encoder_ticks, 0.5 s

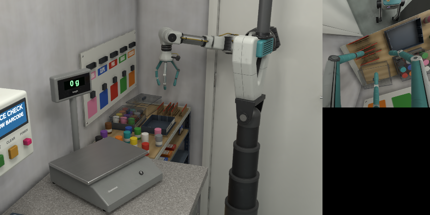R joints 69 43 -67 99 76 -101 -4, 603 -237 203, -1 0 -100, 56 83 0, 89, tips 0 -50 200, 44 26 200, -44 26 200. Torso joints 505. Base. Camera -602 1605 878, 52 -78 -35, -83 -56 0
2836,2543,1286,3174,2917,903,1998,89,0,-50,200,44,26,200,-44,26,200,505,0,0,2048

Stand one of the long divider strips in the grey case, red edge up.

2791,2542,1289,3121,2871,950,2140,44,0,-25,200,24,14,200,-24,14,200,505,0,0,2048
